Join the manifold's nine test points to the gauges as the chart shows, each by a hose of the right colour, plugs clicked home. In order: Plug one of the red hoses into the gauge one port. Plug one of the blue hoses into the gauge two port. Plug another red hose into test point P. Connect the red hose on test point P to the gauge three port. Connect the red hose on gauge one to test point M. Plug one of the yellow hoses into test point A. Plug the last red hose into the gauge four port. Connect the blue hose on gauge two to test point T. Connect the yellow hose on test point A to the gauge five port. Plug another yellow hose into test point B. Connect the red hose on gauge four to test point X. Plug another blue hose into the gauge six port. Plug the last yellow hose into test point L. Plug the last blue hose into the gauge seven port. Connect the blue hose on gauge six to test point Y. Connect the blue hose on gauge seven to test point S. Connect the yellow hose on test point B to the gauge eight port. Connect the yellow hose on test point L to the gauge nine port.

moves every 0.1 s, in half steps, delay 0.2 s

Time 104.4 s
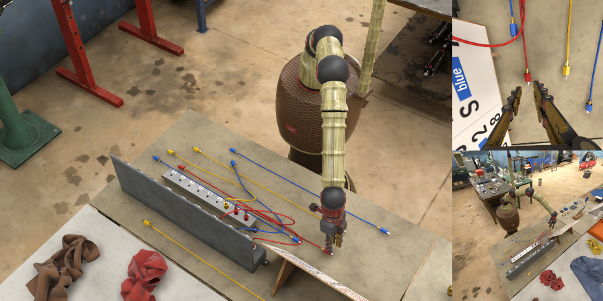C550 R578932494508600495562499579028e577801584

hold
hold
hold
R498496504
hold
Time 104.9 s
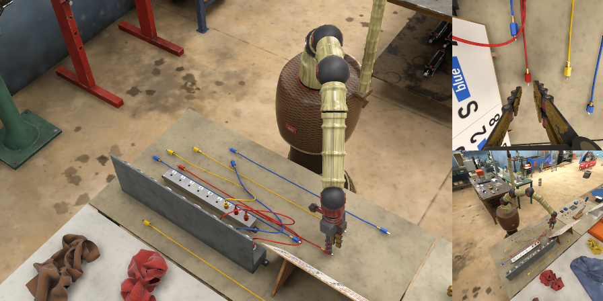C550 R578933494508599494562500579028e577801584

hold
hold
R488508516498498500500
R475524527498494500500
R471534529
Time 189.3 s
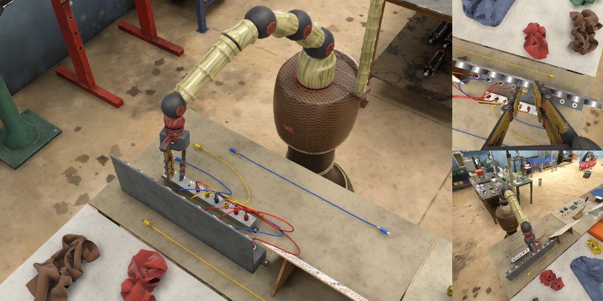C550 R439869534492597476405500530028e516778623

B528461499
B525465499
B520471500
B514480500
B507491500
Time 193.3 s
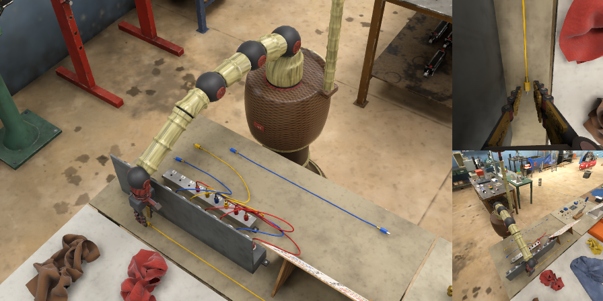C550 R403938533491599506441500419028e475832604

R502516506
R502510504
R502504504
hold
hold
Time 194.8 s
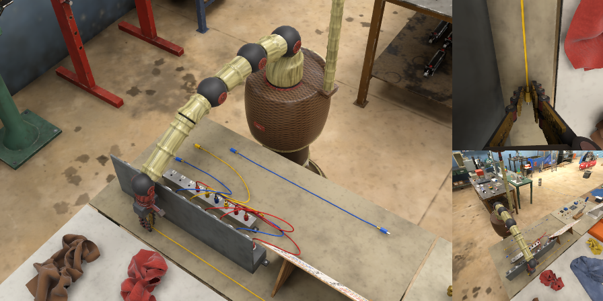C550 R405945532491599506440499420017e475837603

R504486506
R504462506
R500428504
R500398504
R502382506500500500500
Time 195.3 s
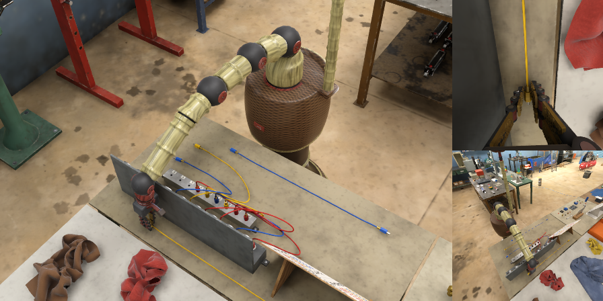C550 R405942532492599506441500420017e475834603

R502374506
R500372504
R498372504
R500372504504496502500
R500370504506490506500
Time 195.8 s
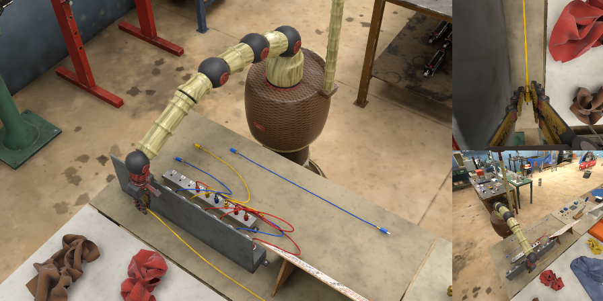C550 R405912533491599505441499420017e478815606

R504372504510482512500
R504372504512474518500
R506376506513470522500
R504376508515468528500
R504380508515466532500
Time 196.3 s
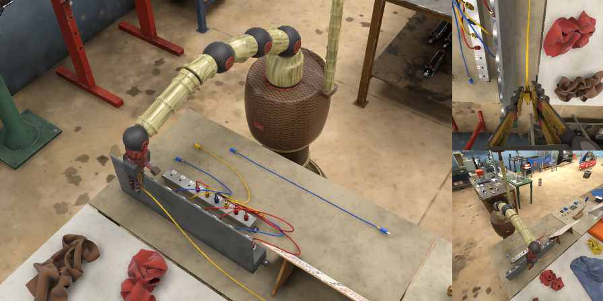C550 R405878533481598509452499412017e484799609

R504380506513466534500
R504380506511468536500
R504378506507472536500
R502380508505472538500
R500380506505472538500
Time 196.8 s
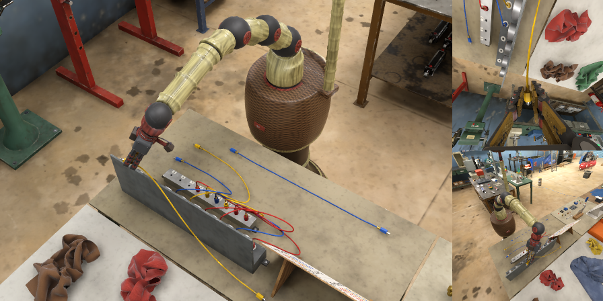C550 R406846534450586510481500402017e500778615

R502380506503474540500
R502382506499474540500
R504384502497472542500
R506386498495470542500
R514402482491468542500
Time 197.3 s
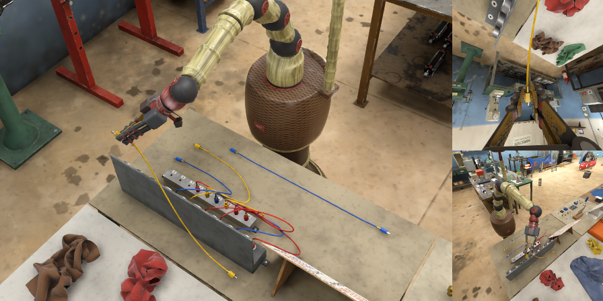C550 R406814535421561495506500400017e514760629

R527426463489468540500e525478529
R535456451491472534500e516492510
R535480451493478522500e508502498
R523496467496486512500e500508492
R510498488496494506500e496506494
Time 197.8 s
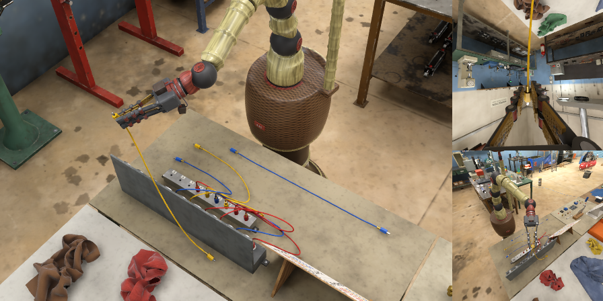C550 R412791528409527468533500406017e523752641

R502496504e496506494
Re494506494
hold
hold
hold
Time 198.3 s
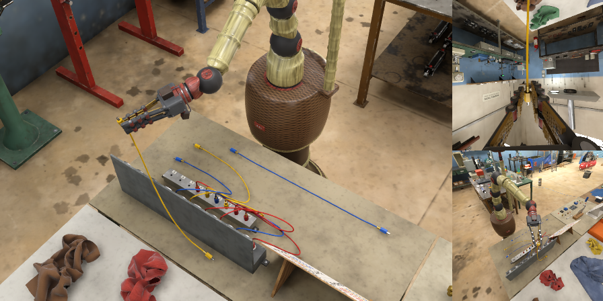C550 R415790523410521461539500408017e524752641

hold
R500496506
hold
hold
hold
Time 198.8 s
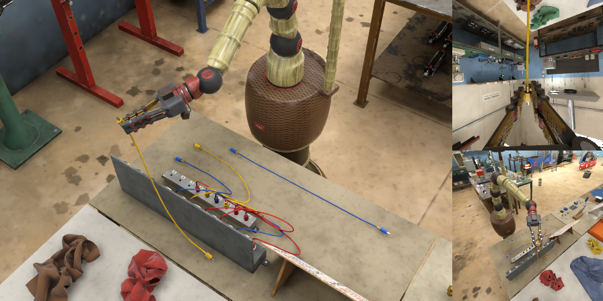C550 R415791523410521462539500408017e524752641

hold
B497505500
B491514500
B484523500
B479530500
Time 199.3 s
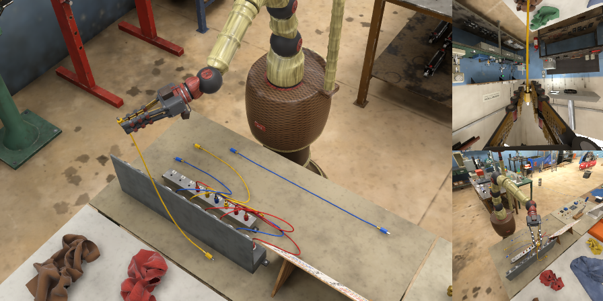C550 R415791523410521462539499408017e525752641

B476535500
B475537500
B475536500
B478532500
B483526500
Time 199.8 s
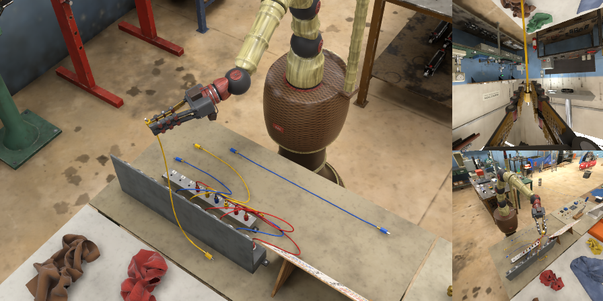C550 R438790520410521462539500408017e545752638

B488517500
hold
R496496506500498500500
hold
R502496504
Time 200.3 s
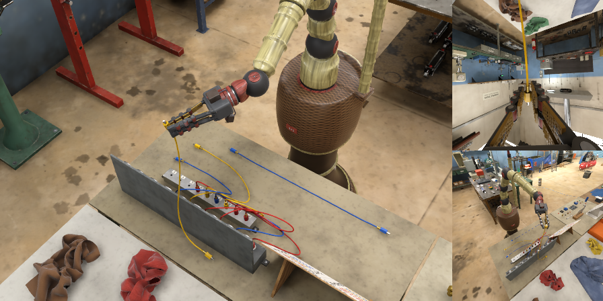C550 R449790518410521462539500408017e558752636

R510494502
hold
hold
hold
hold
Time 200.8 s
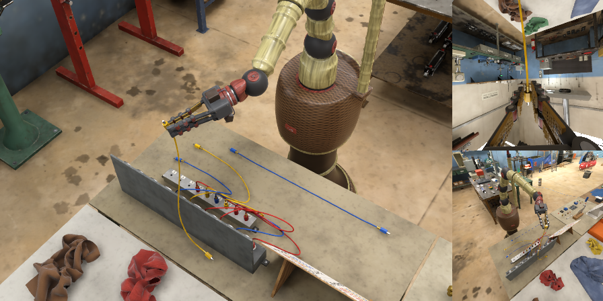C550 R449790518410521461540500408017e558752636

R500496504
hold
R502484504
R502464504498502504500
R500432504496502508500
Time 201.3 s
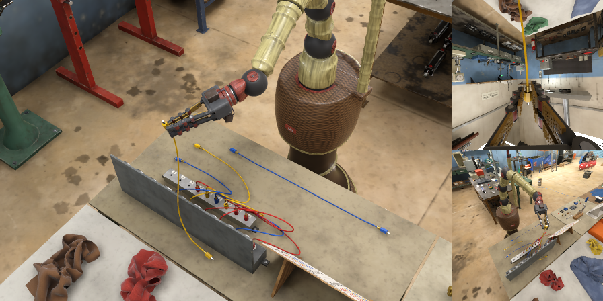C550 R449790518410521461540500408017e558752636

R498400504496500510500
R498376504496500512500
R498368504494500514500
R498366502494500516500
R498366502494498516500
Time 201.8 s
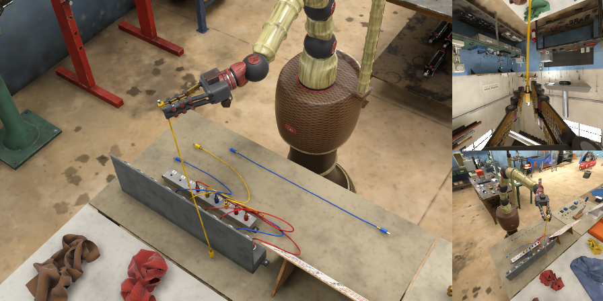C550 R449767518409513461539500408017e560750638

R498366502494498516500
R498366504492500516500
R498364506492500516500
R498366508494500516500
R498374520496502514500
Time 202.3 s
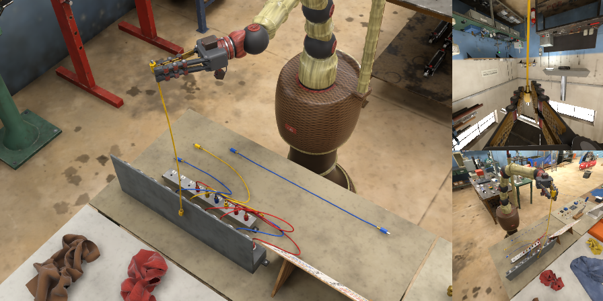C550 R448731518408498461539500408017e559749638

R497390538496502512500
R497420558496504508500
R496454574498506502500
R496480580500508498500
R496492580502508494500
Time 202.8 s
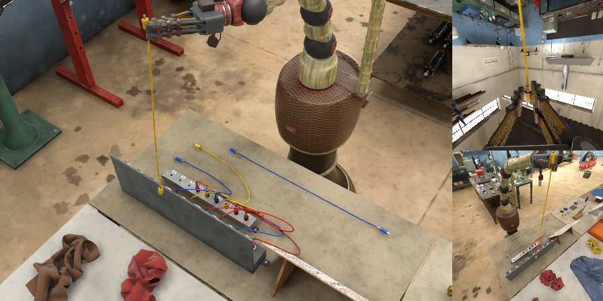C550 R447704526408488463537500407017e558749638

R494498576502510494500
R494498576502510494500
R494498586500510494500
R494496604500512492500
R493494624502516492500
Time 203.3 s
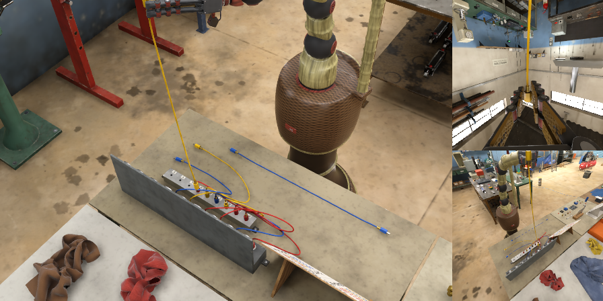C550 R446703547405492470530500405017e563743650

R491494640502520490500
R491496644500520488500
R491498638500520490500
R491514620502520488500
R492538600502518486500
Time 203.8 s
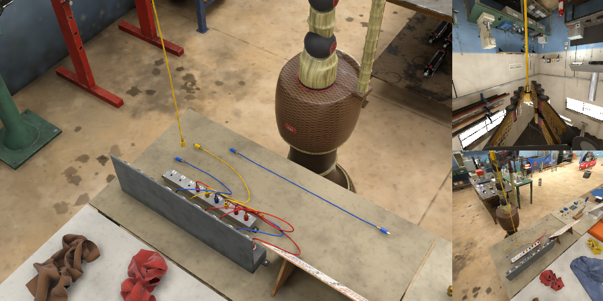C550 R443703581401500485515499401017e571739668

R494564584500516484500
R496590578500514480500
R496602576501514476500
R496606578499514476500
R496606576499514476500
